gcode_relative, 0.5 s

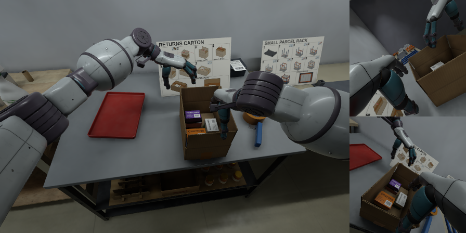R 565 -226 273, 2 0 -100, 100 -5 2, 119, tips 21 -14 152, 30 129 154, 6 130 155. L 818 -122 255, -3 -25 -97, 7 97 -25, 100, tips 22 2 153, 30 -118 155, 6 -118 154. Base. Head -8 49. Camera 174 -11 755, 66 -9 -75, -13 -99 0

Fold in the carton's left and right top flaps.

T1 G91 G1 X33.3 Y2.0 Z-21.4 A-0.3 B-6.8 C-0.1 S119.0
T2 G91 G1 X-33.2 Y-4.7 Z-30.6 A-0.8 B0.2 C0.2 S99.5
